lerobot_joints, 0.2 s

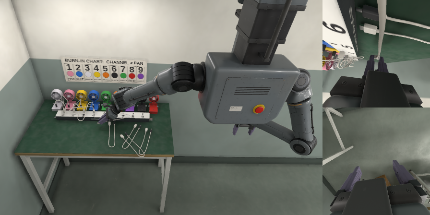R joints -25 26 -33 127 71 -96 -30, 219 -235 126, 0 0 -100, 0 -100 0, 94. L joints 24 51 -49 54 -36 -64 -22, 391 685 63, -9 74 -67, -99 -14 -2, 15. Torso joints 599. Base. Camera -762 420 1133, 77 -9 -63, -7 -100 7
{"right_j1.pos": -24.7, "right_j2.pos": 25.6, "right_j3.pos": -32.6, "right_j4.pos": 126.8, "right_j5.pos": 70.5, "right_j6.pos": -96.4, "right_j7.pos": -30.2, "right_grip.pos": 100, "left_j1.pos": 24.3, "left_j2.pos": 51.2, "left_j3.pos": -49.1, "left_j4.pos": 53.7, "left_j5.pos": -36.1, "left_j6.pos": -63.8, "left_j7.pos": -22.3, "left_grip.pos": 16, "t1.pos": 598.8, "forward.pos": 0.0, "left.pos": 0.0, "turn_left.pos": 0.0}

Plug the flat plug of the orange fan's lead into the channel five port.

{"right_j1.pos": -24.7, "right_j2.pos": 25.7, "right_j3.pos": -32.6, "right_j4.pos": 126.8, "right_j5.pos": 70.5, "right_j6.pos": -96.5, "right_j7.pos": -30.1, "right_grip.pos": 100, "left_j1.pos": 26.2, "left_j2.pos": 49.1, "left_j3.pos": -40.0, "left_j4.pos": 49.5, "left_j5.pos": -43.9, "left_j6.pos": -64.0, "left_j7.pos": -20.5, "left_grip.pos": 0, "t1.pos": 598.8, "forward.pos": 0.0, "left.pos": 0.0, "turn_left.pos": 0.0}
